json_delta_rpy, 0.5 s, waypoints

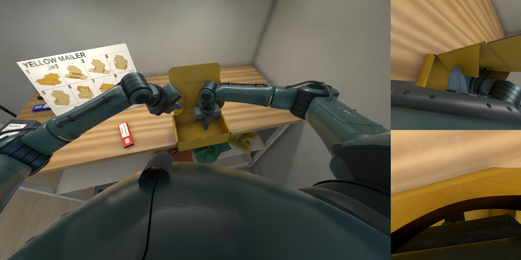R 472 -151 795, -1 0 -100, -3 -100 0, 0. L 494 -31 939, 43 -48 -77, 9 -82 56, 0. Base. Head -13 54. Camera 99 -16 1302, 58 -13 -80, -22 -98 0

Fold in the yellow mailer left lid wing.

{"right": {"position": {"x": 30.8, "y": -0.6, "z": -4.8}, "rotation": {"roll": 0.2, "pitch": 0.2, "yaw": 0.0}}, "left": {"position": {"x": -52.1, "y": 39.9, "z": -8.4}, "rotation": {"roll": -4.8, "pitch": 8.3, "yaw": 3.7}}, "base": {"forward": -0.1, "left": 0.2, "turn_left": 0.0}}
